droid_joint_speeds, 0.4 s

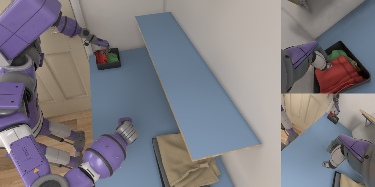R joints 94 68 -87 109 -71 54 124, 414 -196 913, 0 0 -100, 7 100 0, 39, tips 15 20 124, 21 74 125, 4 74 125, -13 75 122. L joints 103 95 -118 88 126 -12 -39, 393 549 839, 8 0 -100, -100 2 -8, 0, tips 14 -36 124, 19 -51 126, 4 -50 126, -12 -47 122. Torso joints 453. Base. Camera 416 -625 1700, 13 64 -76, 97 -23 -3

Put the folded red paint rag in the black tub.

[0.00, 0.00, 0.00, 0.00, 0.00, 0.00, 0.00, 0.59, 0.000, 0.000, 0.000, 0.000, 0.000, 0.000, 0.000, 0.000, 0.000, 0.000, 0.000, 0.000, 0.05, -0.12, -0.11, -0.11, 0.35, 0.05, -0.29, 1.00, 0.000, 0.000, 0.000, 0.000, 0.000, 0.000, 0.000, 0.000, 0.000, 0.000, 0.000, 0.000, 0.000, 0.000, 0.000, 0.000]
